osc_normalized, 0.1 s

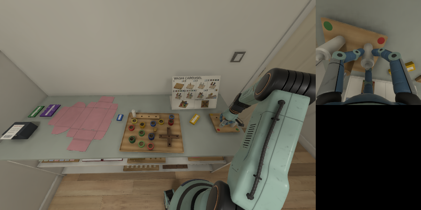R 420 -361 73, 2 -1 -100, 36 93 -1, 21, tips 0 -19 145, 15 9 145, -17 10 145. Base. Head -8 48. Camera 48 199 766, 67 -9 -74, -13 -99 0

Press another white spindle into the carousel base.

[-0.002, 0.000, 0.004, 0.000, 0.000, 0.000, 0.90, 0.000, -0.078, 0.043, 0.091, 0.057, 0.075, -0.096, 0.057, 0.075, 0.000, 0.000, 0.000, 0.000, 0.000]
